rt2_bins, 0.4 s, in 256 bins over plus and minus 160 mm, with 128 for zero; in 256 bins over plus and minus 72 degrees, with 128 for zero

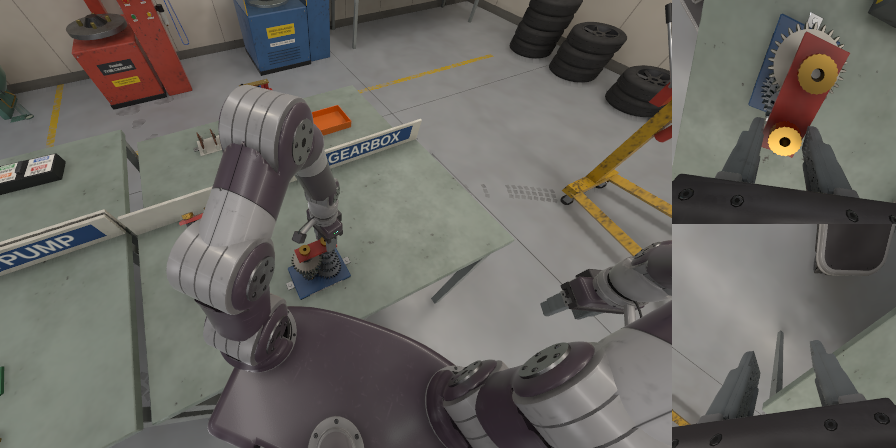R 314 -397 1110, 0 -1 -100, -21 98 -1, 54. L 358 169 1027, 0 0 -100, 55 84 0, 41. Base. Camera 9 21 1689, 52 17 -83, 31 -95 0

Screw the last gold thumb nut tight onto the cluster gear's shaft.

0 128 128 128 128 128 128 109 128 128 128 128 128 212 143 128 128 128
